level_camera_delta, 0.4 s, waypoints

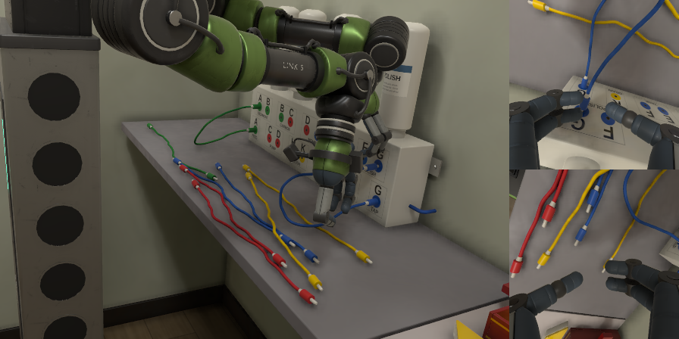R 166 346 760, 20 96 20, 42 -27 87, 26, tips 0 -22 129, 12 21 131, -12 21 131. L 239 291 963, 19 98 3, -61 9 78, 26, tips 0 22 130, 12 -21 130, -12 -21 130. Base. Camera 436, 3 34 94, 100 -9 0

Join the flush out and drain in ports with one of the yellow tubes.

R483520474491544504501t500499500i500501499m500500500 L396535582492444486501t500500500i500500500m500500500 B500500500
